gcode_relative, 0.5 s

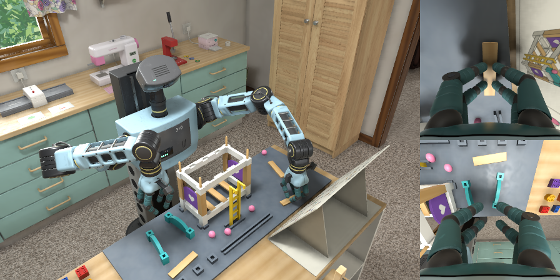R 411 -264 200, 0 -1 -100, -2 -100 1, 20, tips 19 -18 131, 19 18 131, -19 18 131, -19 -18 131. L 579 220 28, 0 0 -100, 98 -21 0, 7, tips 19 11 129, 19 -12 129, -19 -12 129, -19 11 129. Base. Camera 1069 -591 923, -63 53 -57, 66 75 -4

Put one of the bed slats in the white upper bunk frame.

T1 G91 G1 X0.5 Y0.1 Z-0.2 A0.0 B0.0 C0.0 S20.4
T2 G91 G1 X0.7 Y-17.9 Z50.0 A-0.2 B-1.0 C-4.1 S0.0
T2 M100 (thumb) 0.0 -2.4 -0.9
T2 M100 (index) 0.0 3.5 -1.4
T2 M100 (middle) 0.0 2.9 -1.4
T2 M100 (ring) 0.0 -2.4 -1.4
